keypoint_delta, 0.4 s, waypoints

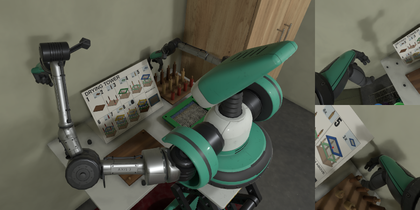R 2 979 1269, -2 100 0, -92 -2 40, 36, tips 15 21 124, 24 72 125, 6 72 125, -10 40 67, -22 39 59. L -324 591 662, 0 100 -1, 70 0 -71, 48, tips 15 -16 124, 24 -78 125, 7 -78 125, -10 -40 66, -22 -39 60. Base. Camera 1139, 1 71 70, 100 -2 0

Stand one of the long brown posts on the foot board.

R503594497496499502505499499t500500500i500500500m500499500r500500500l500500501 L500500500497500503503500497t500500500i500500500m500500500r500500500l500500500 B500500500
